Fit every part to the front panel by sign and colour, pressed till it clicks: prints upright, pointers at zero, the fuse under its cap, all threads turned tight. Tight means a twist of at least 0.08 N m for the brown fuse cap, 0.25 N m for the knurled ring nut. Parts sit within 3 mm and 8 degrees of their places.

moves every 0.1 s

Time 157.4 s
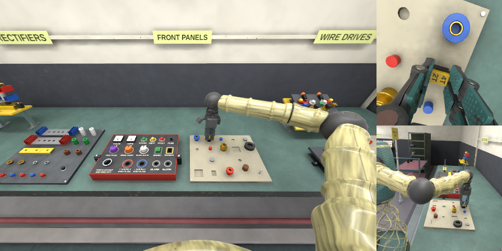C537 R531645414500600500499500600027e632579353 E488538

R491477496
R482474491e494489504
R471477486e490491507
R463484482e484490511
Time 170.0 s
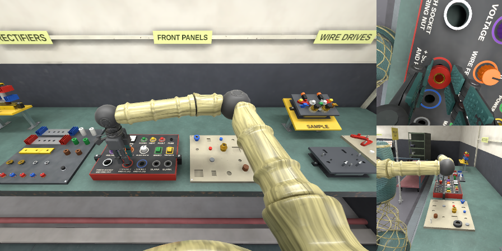C537 R426635363500600500499500600031e545573379 E488538

R499511501e500503500
R499508501e500502500
Re500499500
hold
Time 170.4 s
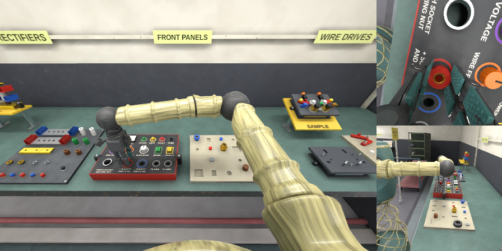C537 R426637363500600500499500600031e545575379 E488538

hold
R500507501
R500512501
R500514501
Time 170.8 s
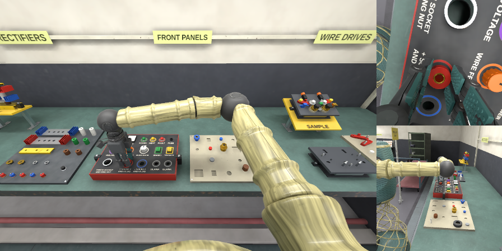C537 R426640363500600500499500600031e545576379 E488538

R499513501
R499513501e500507501
R499516501
R499517501
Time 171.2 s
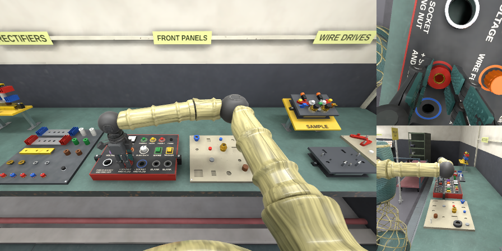C537 R426641364500600500499500600031e545578379 E488538

hold
hold
R499510501
R499504501
R499501501
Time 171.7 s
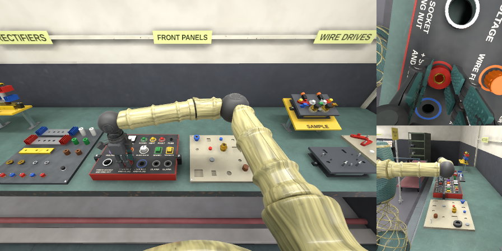C537 R426641363500600500499500600031e545577379 E488538

R499500501
hold
hold
R499500501500500500513
hold
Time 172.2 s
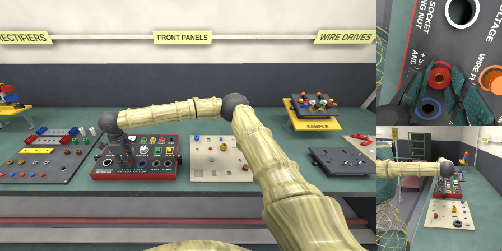C537 R426641363500600500499500600035e545576379 E488538

hold
hold
hold
hold
R500494501e502495500
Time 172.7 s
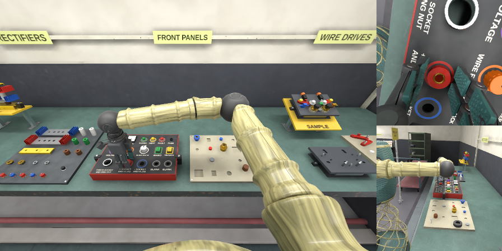C537 R426640363500600500499500600044e545576379 E488538

R503486503e504492500
R513482509e514488500
R525483515e526487500
R536491522e540493500
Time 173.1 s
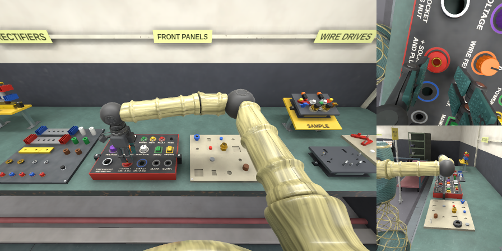C537 R432632366500600500499500600044e552572379 E488538

R542497527499500500508e545495498
R545503528e547497497
R546504528e547499495
R545503528e547496493
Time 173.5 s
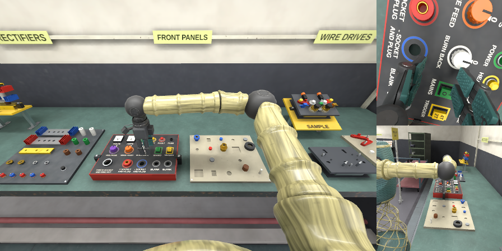C537 R452632378500600500499500600052e572573378 E488538

R545506527e543501492
R545504528e544499490
R545505528e544497488
R545505527e542499487
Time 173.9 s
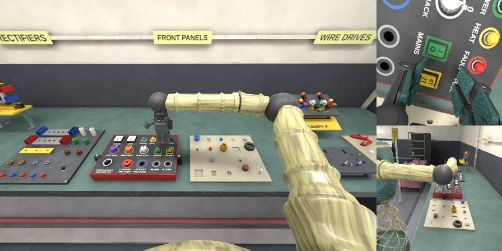C537 R472633390500600499499501600052e590573374 E488538

R545502528e538499487
R545504528e537500486
R545506527e538499484
R545506527e535499484
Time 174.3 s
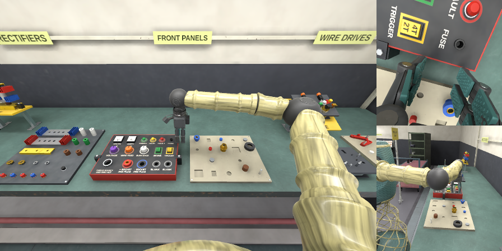C537 R492635402500600499499501600052e606575368 E488538

R543504527e533500484
R538505524e529500485
R532509520e524501487
R522511515
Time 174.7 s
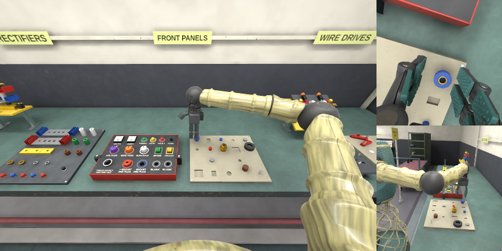C537 R509638412500600499499501600052e617577363 E488538

R511510509
R504508503
hold
hold
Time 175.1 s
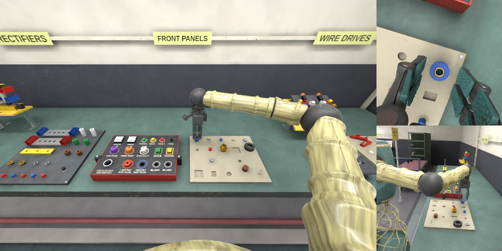C537 R513641414500600500499500600052e619578362 E488538

hold
R499512502
R500521502
R500519501
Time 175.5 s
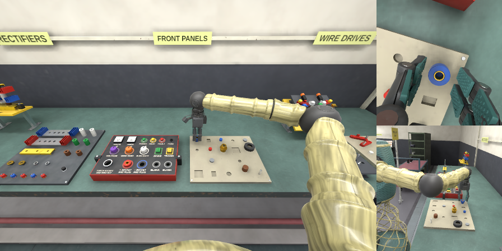C537 R513646414500600499499501600052e619579362 E488538

R500510501
R499504501
hold
R499502501500500500460
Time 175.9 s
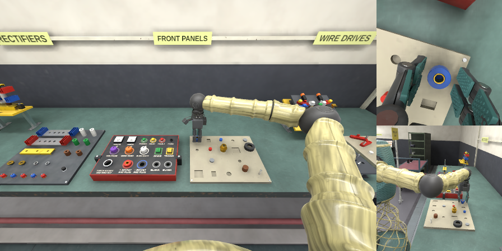C537 R513647415500600500499500600051e619580362 E488538

R500502501500500500460
R500501501500500500460
R499501501500500500490
R499501501500500500490
R499502501500500500490
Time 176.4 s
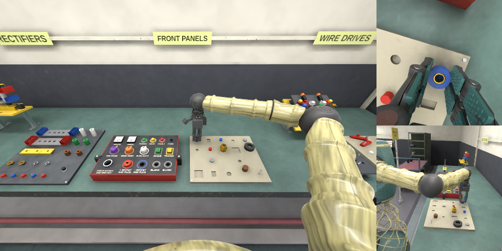C537 R513647415500600500499500600031e619580362 E488538

hold
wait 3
R500493501e505497497
R499484500e505493498
R495474497e504489498
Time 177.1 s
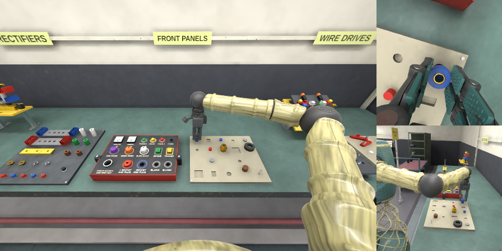C537 R513644414500600500499500600031e619579362 E488538

R490468494
R480470487
R470477479e488485506
R463487475e482491509
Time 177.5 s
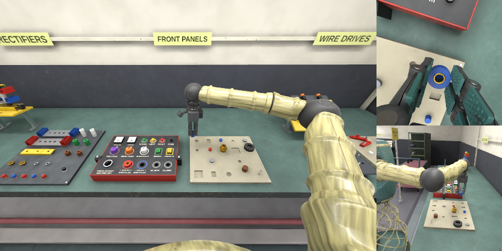C537 R504630408500600500499500600031e615573364 E488538

R460495473e478496511
R460499472e477496511
R460502471e475497511
R460502472e473497511
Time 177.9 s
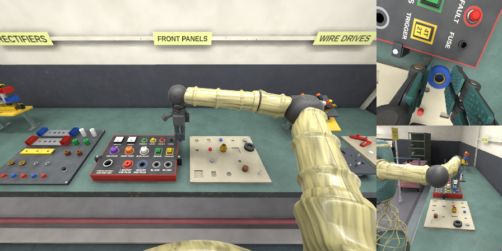C537 R487629395501600500499500600031e603573369 E488538

R459501472e471496511
R459501472e471494510
R460501472e467496510
R460501472e468495509
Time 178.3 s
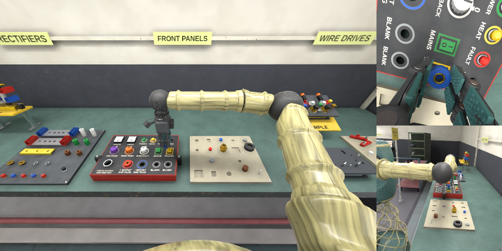C537 R470629382501600500499500600031e589572374 E488538

R460501472e466494508
R460502472e463497508
R461503472e462498506
R465508475e466500505
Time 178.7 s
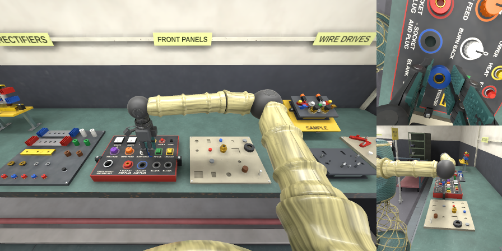C537 R452629369500600500499500600031e572571378 E488538

R471513480e470503503
R481513489e482502502
R492515495e494505501
R498509500e499500500
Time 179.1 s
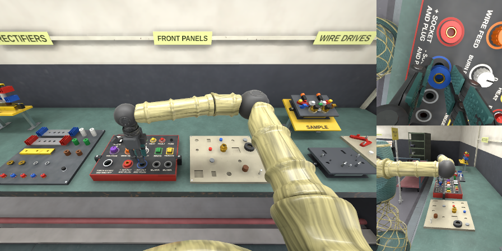C537 R444634363500600500499500600031e563573379 E488538

Re501500500
hold
hold
R500504501
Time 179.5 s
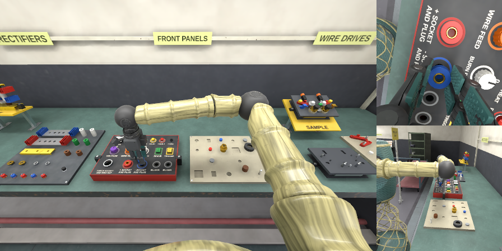C537 R444635363500600500499500600031e563574379 E488538

R500506501
R500509501
R500510501
R500507501
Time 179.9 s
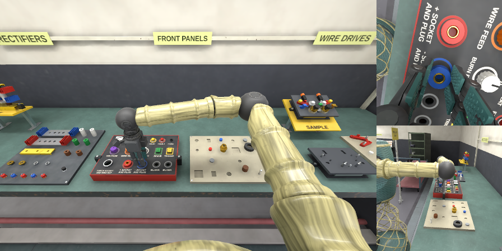C537 R444638363500600500499500600031e563575379 E488538

hold
hold
R499506501
R499512501
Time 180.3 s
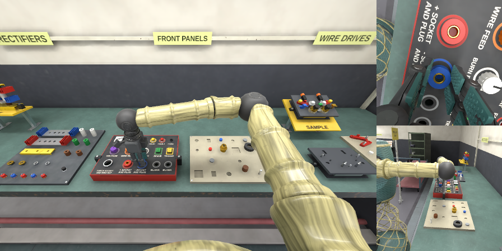C537 R444639363500600500499500600031e563576379 E488538

R500514501e501506500
R500513501e501507500
R500514501e499504500
R499517501e501504500
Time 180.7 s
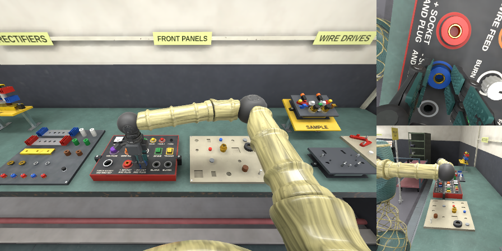C537 R444642363500600500499500600031e562578379 E488538

Re499506501
R499517501
hold
hold
R499510501
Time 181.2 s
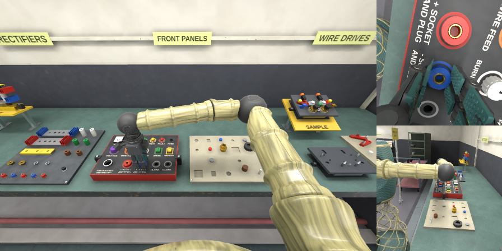C537 R443642364500600500499500600031e562578380 E488538

R499504501
R499501501
R499500501
hold
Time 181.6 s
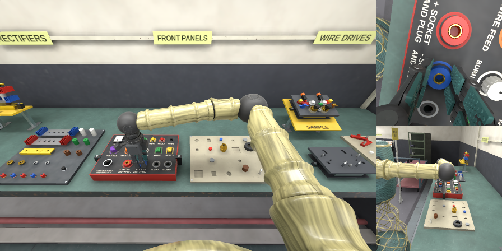C537 R444642363500600500499500600031e563577379 E488538

hold
R499500501500501500513
hold
hold
hold
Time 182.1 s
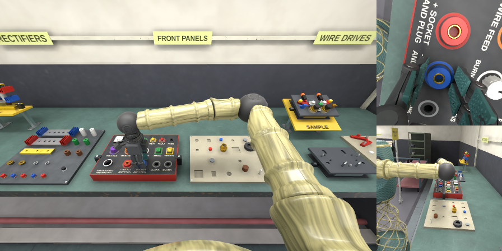C537 R444641363500600500500500600044e563577379 E488538

hold
hold
hold
R500494501e500496501
R503486502
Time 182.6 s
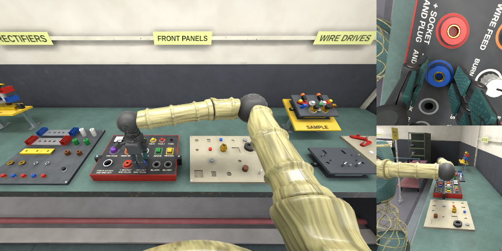C537 R444640363500600500500500600044e563577379 E488538

R513481505
R525480509e527487496
R536487514e538493495
R544497517499500499491e545495492
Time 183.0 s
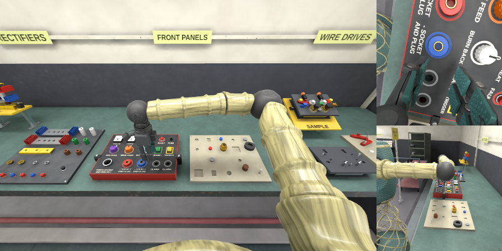C537 R456632368500600500500500600044e574573377 E488538

R546502519e549495490
R546506517e549501488
R545504518500500500500e548498486
R546507517e547500484
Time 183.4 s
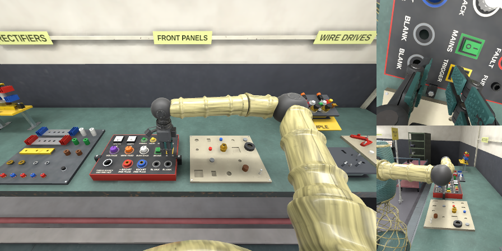C537 R477633375500600500500500600035e594573373 E488538

R546505518e546499482
R546506517e543500481
R546505518e544500479
R545504518e542501478
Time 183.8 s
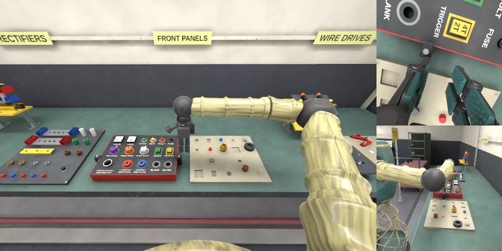C537 R498635383500600500500500600035e614574365 E488538

R545506517e540503477
R546505518e537498476
R546507518e536499475
R545507517e535500474
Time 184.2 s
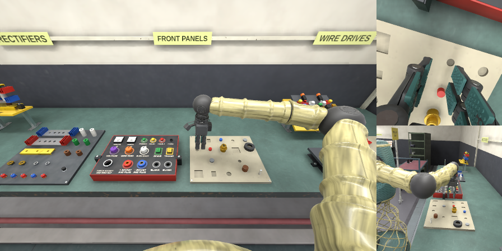C537 R518637390500600500500500600035e630576355 E488538

R540510516e531502476
R533513513e524503480
R521515509e517504486
R510514505
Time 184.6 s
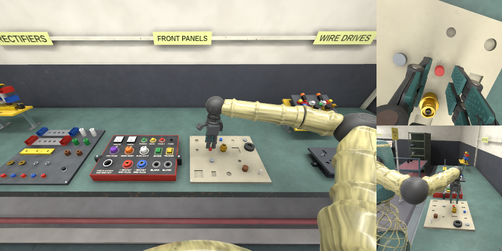C537 R531642395500600500500500600035e639578347 E488538

R502509502
hold
hold
hold
R500513501
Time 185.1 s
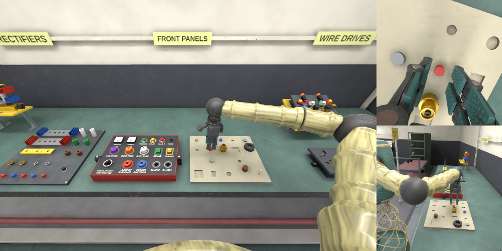C537 R531644395500600500500500600035e640579347 E488538

R500523501
R499520501
R499510501
R499505501
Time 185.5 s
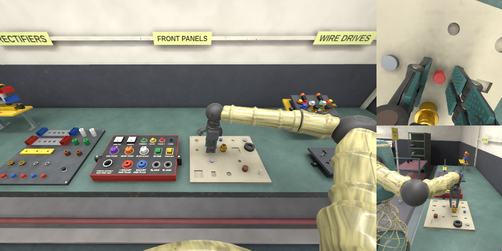C537 R531651395500600500500500600035e639581347 E488538

hold
R500502501
R500501501500499500465
hold
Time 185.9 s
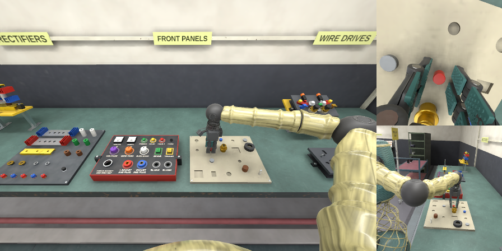C537 R531651395500600500499500600033e639581347 E488538

R499501501500500500500
hold
hold
hold
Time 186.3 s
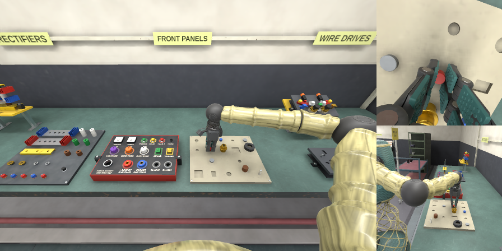C537 R531651395500600500499500600014e639581347 E488538

R500494500
R498485500e503495497
R492475499e501493500
R484471497
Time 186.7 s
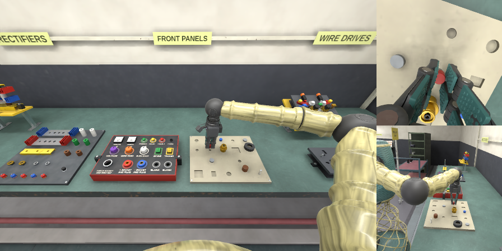C537 R529642394500600500499500600014e639579347 E488538

R472473493
R461480489e477488518
R454489487e470492522
R452495487e469496522
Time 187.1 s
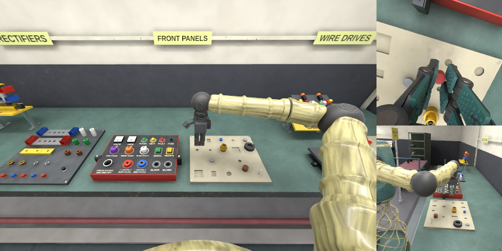C537 R512634389501600500499500600014e628574356 E488538

R451496487e466496522
R451497486e465495521
R452498486e463496520
R452498487e461496519
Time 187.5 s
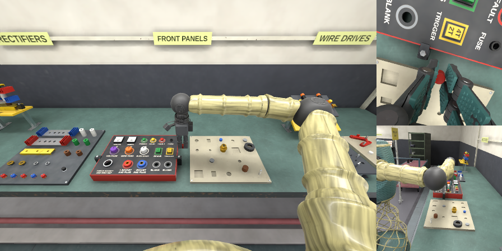C537 R491632383501600500499500600014e611574366 E488538

R452498487e459495518
R452498487e459493516
R452497487e459492514
R452498487e456495513
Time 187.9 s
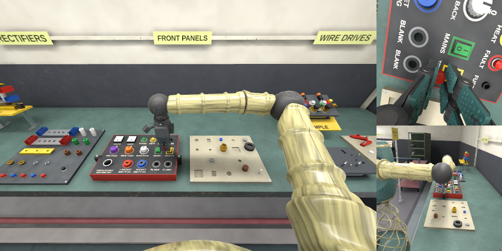C537 R470629376501600500499500600014e592571373 E488538

R452497487e455493511
R452498486e455494510
R452498486e454496508
R451497487e454495506
